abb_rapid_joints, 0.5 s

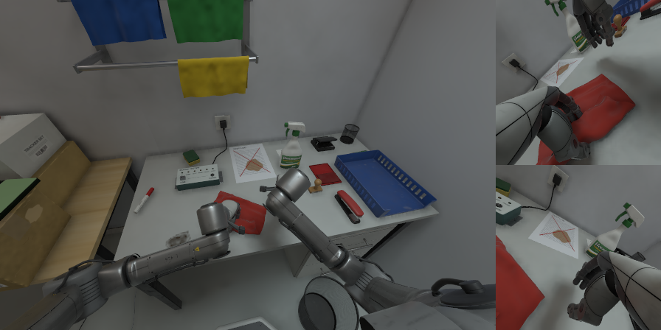R joints 13 21 -28 121 -4 -99 52, 552 -234 814, 0 0 -100, 94 -34 0, 35, tips 14 25 134, 25 76 136, 6 76 135, -11 77 131. L joints 35 24 -71 112 9 -77 61, 512 -33 748, -1 1 -100, -90 44 1, 46, tips 13 -18 135, 26 -80 136, 7 -81 136, -11 -79 131. Torso joints 708. Base. Head -11 43. Camera 135 -17 1412, 72 -15 -68, -20 -98 0
T_ROB_R: MoveAbsJ [13.0,21.1,-27.5,121.3,-4.5,-99.0,52.1], vmax, fine, tool0;
T_ROB_R: g_MoveTo 35.4;
T_ROB_R: Set_thumb [14.4,24.8,133.7];
T_ROB_R: Set_index [24.7,76.4,135.7];
T_ROB_R: Set_middle [6.0,76.4,135.1];
T_ROB_R: Set_ring [-11.4,77.4,131.3];
T_ROB_L: MoveAbsJ [35.3,24.4,-71.1,111.9,9.0,-76.6,60.7], vmax, fine, tool0;
T_ROB_L: g_MoveTo 46.0;
T_ROB_L: Set_thumb [13.2,-18.2,134.6];
T_ROB_L: Set_index [25.5,-80.2,135.7];
T_ROB_L: Set_middle [6.6,-80.6,135.9];
T_ROB_L: Set_ring [-11.2,-78.9,131.3];
Set_torso [707.7];
Set_base [0.0,0.0,0.0];
Set_head [-11.5,42.9];

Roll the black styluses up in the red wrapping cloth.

T_ROB_R: MoveAbsJ [13.0,21.1,-27.5,121.3,-4.4,-99.0,52.1], vmax, fine, tool0;
T_ROB_R: g_MoveTo 35.5;
T_ROB_R: Set_thumb [14.3,25.7,134.2];
T_ROB_R: Set_index [25.0,76.2,135.2];
T_ROB_R: Set_middle [6.0,76.6,135.2];
T_ROB_R: Set_ring [-10.9,77.2,131.3];
T_ROB_L: MoveAbsJ [36.3,23.8,-70.7,110.7,10.9,-77.2,60.2], vmax, fine, tool0;
T_ROB_L: g_MoveTo 27.6;
T_ROB_L: Set_thumb [14.8,-36.2,131.4];
T_ROB_L: Set_index [24.1,-70.8,133.7];
T_ROB_L: Set_middle [6.6,-76.1,134.8];
T_ROB_L: Set_ring [-11.3,-77.1,131.1];
